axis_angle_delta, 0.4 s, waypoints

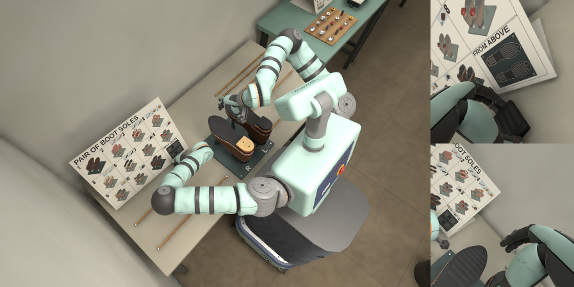R 390 62 321, 0 0 -100, 100 2 0, 71, tips 12 -3 104, 18 81 105, 3 81 105. L 489 251 12, 0 0 -100, -83 -56 0, 46, tips 13 -10 104, 18 -69 105, 3 -70 105. Base. Camera 37 524 1158, 32 -35 -88, -74 -67 -1

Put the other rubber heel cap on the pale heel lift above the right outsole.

right position: 0.0 0.0 0.0; thumb: 0.0 0.0 0.0; index: 0.0 -0.1 0.0; middle: 0.0 0.0 0.0
left position: 0.0 0.0 0.5; gripper: 3.2; thumb: 0.0 -1.1 -0.1; index: 0.0 0.6 -0.1; middle: 0.0 0.4 0.0
base: 0.0 0.0 0.0
